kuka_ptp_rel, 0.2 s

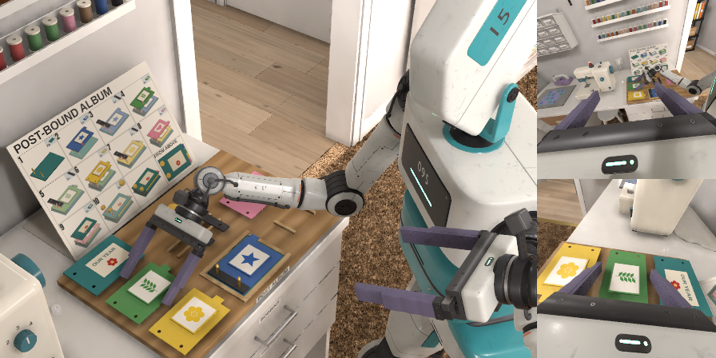R joints 23 6 7 81 -134 67 -52, 646 -186 45, 63 54 -56, 65 -76 0, 113. L joints 26 64 51 141 -60 90 15, 296 230 481, 66 -66 -37, -72 -69 -6, 128. Torso joints 363. Base. Camera 609 899 1279, -15 -73 -66, -98 21 -1

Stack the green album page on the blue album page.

R: GRIP(89.6)
